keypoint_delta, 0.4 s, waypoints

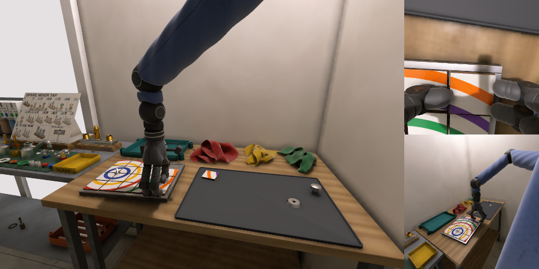R -149 360 558, 0 100 1, -14 1 -99, 46, tips 0 -35 159, 15 34 160, -15 34 160. Base. Camera 390, 0 29 96, 100 1 0

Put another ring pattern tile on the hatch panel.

R500500500500501495501501504t500499500i500499500m500499500 B500501500
